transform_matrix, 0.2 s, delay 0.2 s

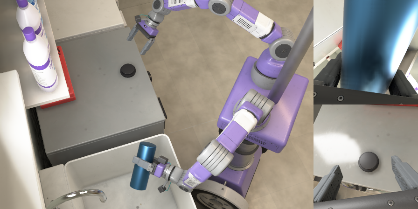R 644 -1 1016, 29 60 -75, 90 -43 0, 94. L 376 481 961, 99 -5 -10, 11 63 77, 76. Camera 58 1038 2525, 21 -45 -87, -90 -44 2
right matrix: 0.322 0.901 0.291 0.644 0.674 -0.434 0.597 -0.001 0.664 0.004 -0.747 1.016; gripper: 0.094
left matrix: -0.029 0.110 0.994 0.376 0.776 0.629 -0.047 0.481 -0.630 0.770 -0.103 0.961; gripper: 0.076

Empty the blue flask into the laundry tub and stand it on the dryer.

right matrix: 0.323 0.901 0.290 0.644 0.674 -0.434 0.598 -0.001 0.664 0.002 -0.748 1.016
left matrix: 0.022 0.113 0.993 0.376 0.973 0.225 -0.047 0.481 -0.229 0.968 -0.105 0.962; gripper: 0.066
